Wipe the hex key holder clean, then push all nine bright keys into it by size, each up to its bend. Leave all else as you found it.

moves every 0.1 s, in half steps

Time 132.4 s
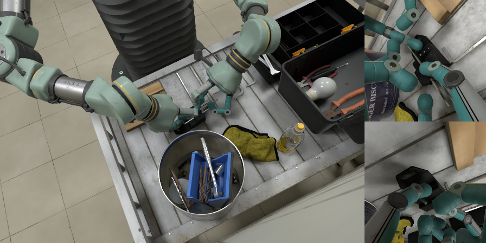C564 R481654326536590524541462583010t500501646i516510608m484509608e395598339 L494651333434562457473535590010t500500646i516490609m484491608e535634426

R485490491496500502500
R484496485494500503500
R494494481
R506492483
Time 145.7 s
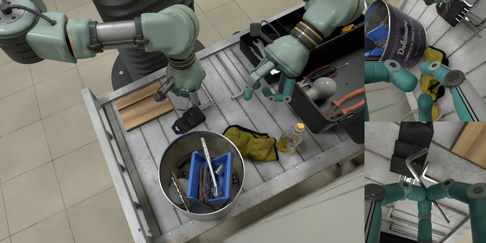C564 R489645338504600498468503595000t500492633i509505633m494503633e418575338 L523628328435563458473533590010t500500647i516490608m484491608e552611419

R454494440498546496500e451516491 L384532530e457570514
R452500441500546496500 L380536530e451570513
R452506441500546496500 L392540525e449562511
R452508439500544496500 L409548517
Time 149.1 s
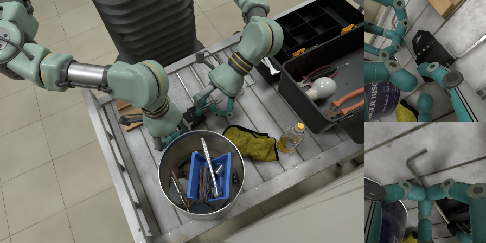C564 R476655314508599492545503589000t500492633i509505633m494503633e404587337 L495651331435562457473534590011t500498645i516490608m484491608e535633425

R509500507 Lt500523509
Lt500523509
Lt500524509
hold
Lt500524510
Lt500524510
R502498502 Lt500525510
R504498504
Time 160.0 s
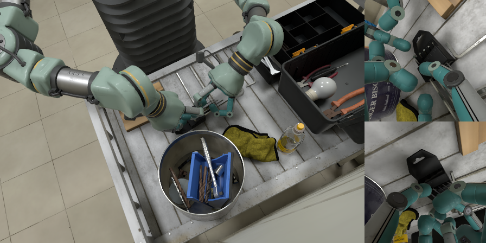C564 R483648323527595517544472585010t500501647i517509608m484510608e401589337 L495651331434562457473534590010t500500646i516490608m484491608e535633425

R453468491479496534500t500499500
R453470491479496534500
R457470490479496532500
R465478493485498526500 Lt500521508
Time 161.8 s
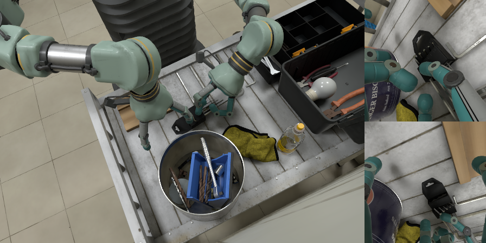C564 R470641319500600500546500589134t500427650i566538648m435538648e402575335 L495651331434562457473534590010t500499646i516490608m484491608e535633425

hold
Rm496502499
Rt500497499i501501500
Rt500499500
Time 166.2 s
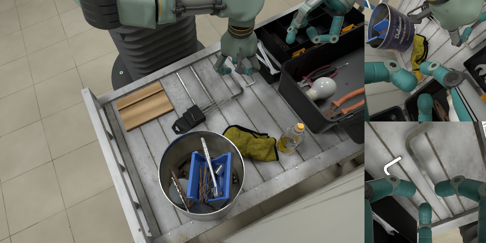C564 R522650363499600500417499556027t500478632i519511633m481511632e453576356 L550611353435563458473533591010t500500647i516490608m484491608e570603439

hold
hold
R498512500
R496526500500500498500
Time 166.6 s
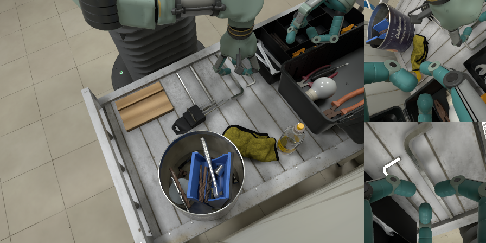C564 R522652363499600500417499556027t500478632i519511633m481511632e453577356 L550611353435563458473533591010t500500647i516490608m484491608e570603439

R496542500
R494546499
R496538498
R496524500
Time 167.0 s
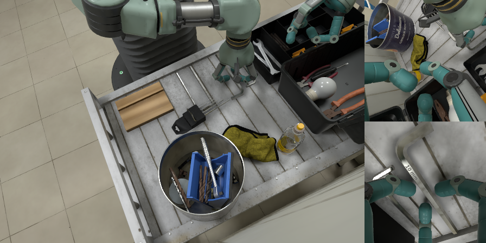C564 R521659363500600500417500556027t500478632i519511633m481511632e453582357 L550611353435563458473533591010t500500647i516490608m484491608e570603439

R498510500
hold
hold
Rt500504500i497497500m503498500
R496498502t500505500i496497500m504498500
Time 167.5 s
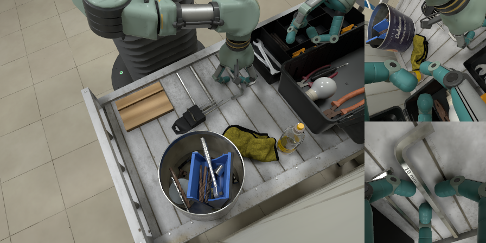C564 R521660363500600500417500556026t500479632i518511632m482511632e453583357 L550611353435563458473533591010t500500647i516490608m484491608e570603439

Ri496497500
Rt500504500i496498500m504498500
Rt500503500i496498500m504498500
R498498500t500503500i500500501m504498500
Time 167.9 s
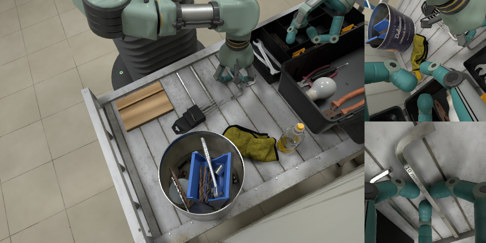C564 R521660363500600500417500556016t500484632i514508633m486508632e453583357 L550611353435563458473533591010t500500647i516490608m484491608e570603439

Rt500504500i501500500m504498500
Rt500505500m505498500
Rm505498500
Rt500505500m505498500
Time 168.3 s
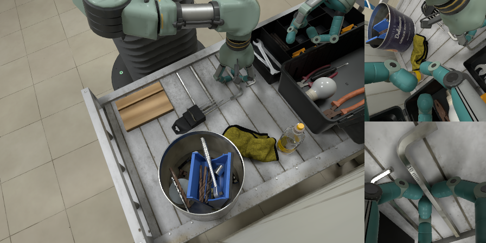C564 R521660363500600500417500556011t500488633i515509633m490506633e453583357 L550611353435563458473533591010t500500647i516490608m484491608e570603439

Rt500505500m505498500
Rt500505500m505497500
Rt500505499i499499499m505498499
Rt500503497i494496496m505498496
R496500500
R496496500t500504496i492496496m506497495
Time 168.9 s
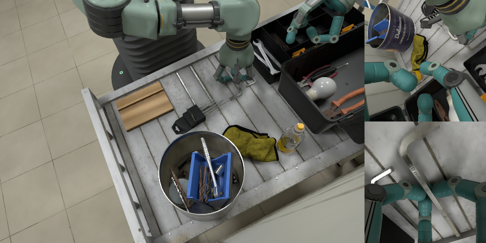C564 R521660363500600500417500556007t500492633i516509633m493504633e453583357 L550611353435563458473533591010t500500647i516490608m484491608e570603439

R496488500t500504497m506497496
R496474500
R498464502
R498454502t500505497i493496496m507497495
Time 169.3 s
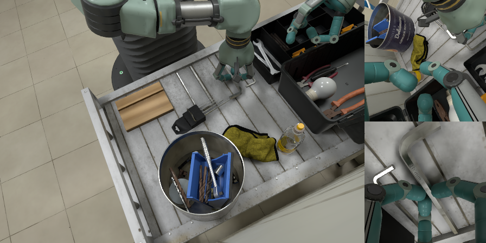C564 R521657363500600500417500556006t500492633i515509633m493503633e453581356 L550611353435563458473533591010t500500647i516490608m484491608e570603439

R498454502t500506497i493495496
R496466500t500506496i492495495m508496494
Rt500507496i491494495m509495494
Rt500507495i490494494m510495493
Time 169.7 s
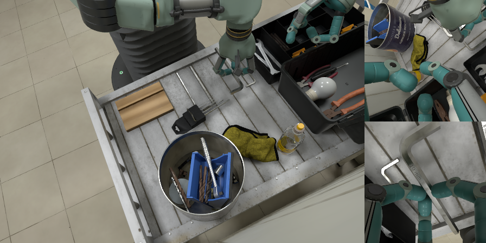C564 R521651363500600500417500556006t500492633i514509633m493503633e452577355 L550611353435563458473533591010t500500647i516490608m484491608e570603439

Ri490494493m510495492
Rt500508494i489493492m511494491
R496496500500502500500
R489494493502508498500t500509493i488492491m512493490
R478490482502514498500t500510493i487492491m513493489e478510484 L496498500
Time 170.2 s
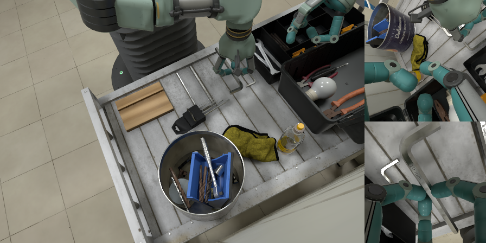C564 R521651363500600500418500557006t500492633i514509633m493503633e452577355 L550611353435563458473533591010t500500647i516490608m484491608e570603439

R460488466502526498500t500510492i486492490m514493488 L483504496
R445484451500534498500 L469512489
R436482442500542498500t500511492i485491489m515492487 L442524480
R431480439500544498500t500512491i484490488m516492486 L421534472
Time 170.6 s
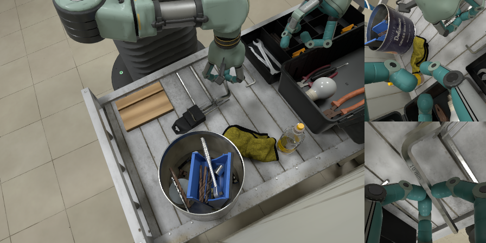C564 R513649355502600500430501572005t500492633i514509633m493503633e443577349 L545613351435563458473533591010t500500647i516490608m484491608e568606438

R431482439502546498500t500512490i484490487m516491485 L402544468500502500500
R431482439502546498500t500513490i483490487m517491485 L396546466
R431482439502544498500i483489486m518490484 L394548465
R429480439500544498500t500514489i482489485m518490483 L396548462
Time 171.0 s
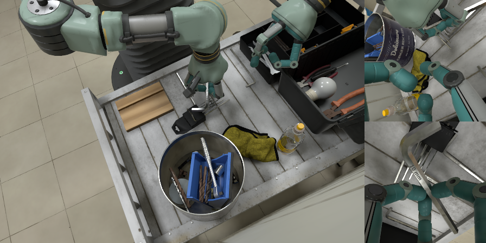C564 R501647344503600501453501588005t500493633i514509633m493503633e430576342 L528622345434563459474533591010t500500647i516490608m484491608e560614432

R429482439500544498500m519490482 L396548462e434550462
R429486439500546498500t500514489i481488484 L396548464e432548463
R429494437502546498500t500514488i480488483m519490482 L396548464e432542465
R427502435502546498500t500515487i480487482m519490481 L402550466
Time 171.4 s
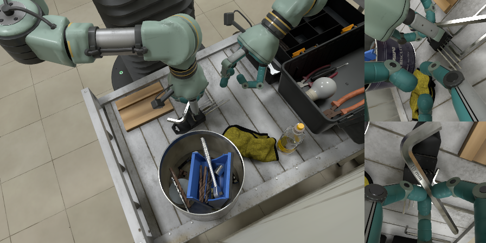C564 R489645332505600500479501598004t500493633i514509633m494502633e417576338 L510631338434563459474533591010t500500647i516490608m484491608e549623426

R427506433502544498500i479487482m520490480 L417554470
R427510431500544498500i479487481 L437560476
R427512433500544496500t500516486i478486480m521489479 L458564482
R425512433500546496500 L471564487
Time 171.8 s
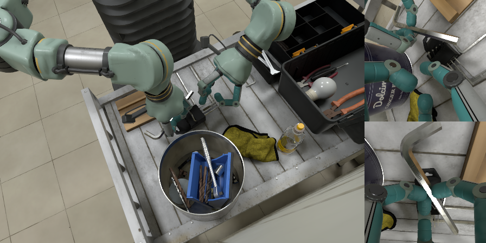C564 R477647320506600499506501600004t500493633i514509633m494502633e405578336 L498641332434563459474533591010t500500647i516490608m484491608e540628423

R425512433500546498500 L481560494
R427512433500546498500 L488548497
R436514440502542498500 L494536501
R447518451502536498500 L496526504
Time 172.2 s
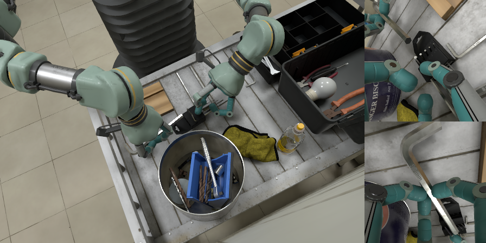C564 R464650308508600498533500594004t500493633i514509633m494502633e395581336 L495651331434563459474533591010t500499647i516490608m484491608e536632424

R471524473500526498500 L499518506
R495530490 L501518506
R513530505500506500500 L502516502t500505503
R517522508
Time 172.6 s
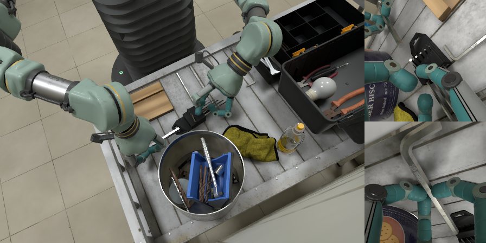C564 R461655305508600497544499590004t500493633i514509633m494502633e394584336 L494652332434562458474533591013t500494644i516490608m484491608e536633425

R511512507 Lt500508504
Lt500509505
Lt500510505
Lt500511506
Lt500512506
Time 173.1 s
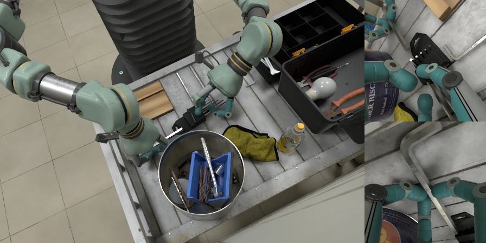C564 R462657305508600497545499589004t500493633i514509633m494502633e395586336 L494652332434562458474534591013t500495644i516490608m484491608e536633424

Lt500513507
Lt500514507
Lt500514507
R502496500 Lt500515508
Lt500515508
Lt500516508
R502498502 Lt500516508
Lt500517508
